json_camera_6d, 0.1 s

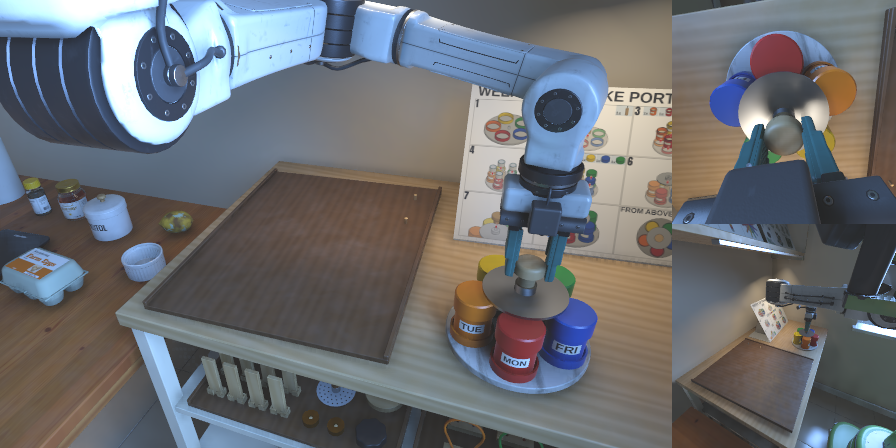R 258 56 626, 5 84 53, -95 -12 28, 38. Base. Camera 531, -5 -84 -54
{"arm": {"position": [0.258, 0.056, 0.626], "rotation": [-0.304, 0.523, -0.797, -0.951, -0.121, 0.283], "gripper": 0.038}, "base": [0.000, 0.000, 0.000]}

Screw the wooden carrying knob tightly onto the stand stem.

{"arm": {"position": [0.257, 0.061, 0.629], "rotation": [-0.624, 0.447, -0.641, -0.780, -0.307, 0.546], "gripper": 0.028}, "base": [0.000, 0.000, 0.000]}
